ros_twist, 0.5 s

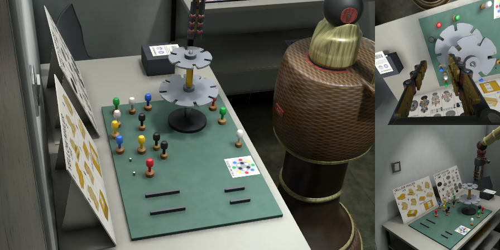R 496 -105 315, 5 0 -100, 27 96 1, 47. Base. Camera 1054 1434 1146, -27 -76 -60, -95 31 4

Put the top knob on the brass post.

twist: {linear: {x: -0.041, y: -0.081, z: -0.172}, angular: {x: 0.04, y: -0.16, z: 1.42}}
gripper: {position: 0.047}
cmd_vel: {linear: {x: 0.000, y: 0.000}, angular: {z: 0.000}}
